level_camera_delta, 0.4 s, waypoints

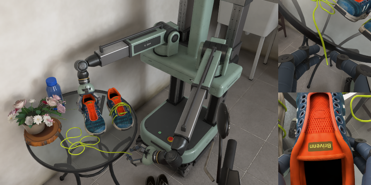R -266 1027 1085, 16 88 -45, -94 0 -33, 73, tips 0 -49 145, 12 42 147, -12 41 147. L -33 1078 822, -78 44 45, 33 -33 88, 18, tips 0 18 145, 12 -17 147, -12 -17 147. Camera 1758, 0 64 77, 100 -1 0

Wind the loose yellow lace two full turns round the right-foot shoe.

R500500500500500500485t500527497i500476497m500479497 L489508507500500500501t500500500i500500500m500500500
